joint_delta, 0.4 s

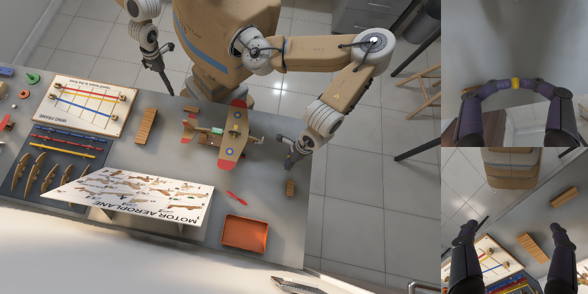R joints 120 -14 -89 92 -83 25 108, 283 27 102, 0 0 -100, 0 100 0, 126, tips 0 -74 146, 0 74 147. L joints 59 135 -70 128 -68 19 120, 83 556 43, 3 -7 -100, -87 -50 0, 10, tips 0 15 130, 0 -12 130. Torso joints 377. Base. Camera 444 617 880, -21 -28 -94, -80 60 0

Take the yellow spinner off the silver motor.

R500501501502500499501500 L504456430527534385529490t500496498i500507496 B500500500
